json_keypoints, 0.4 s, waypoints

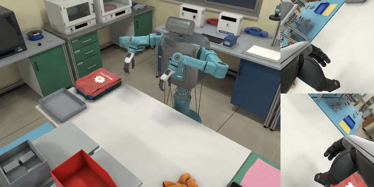R 500 -180 253, -7 -1 -100, 99 14 -7, 50, tips 15 14 125, 21 79 126, 4 79 126. L 500 178 252, -6 1 -100, -99 14 7, 50, tips 15 -14 125, 21 -79 126, 4 -79 125. Base. Camera 1557 1007 1204, -56 -57 -60, -69 72 -4
{"right": {"points": [507.4, -178.9, 372.8, 465.0, -185.2, 255.4, 534.0, -175.7, 250.7], "thumb": [15.2, 14.2, 124.7], "index": [21.3, 78.8, 125.9], "middle": [4.4, 79.0, 125.8]}, "left": {"points": [507.4, 176.8, 371.4, 465.0, 183.3, 254.0, 534.3, 173.4, 249.4], "thumb": [15.1, -13.9, 124.8], "index": [20.8, -79.1, 125.7], "middle": [3.8, -79.1, 125.2]}, "base": [0.0, 0.0, 0.000]}

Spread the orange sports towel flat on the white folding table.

{"right": {"points": [507.4, -180.1, 372.6, 465.0, -186.3, 255.2, 534.1, -176.8, 250.6], "thumb": [15.3, 14.9, 124.7]}, "left": {"points": [507.4, 175.5, 371.6, 465.1, 182.2, 254.2, 534.2, 172.4, 249.6], "thumb": [15.1, -13.8, 124.8]}, "base": [3.5, 45.3, 0.002]}
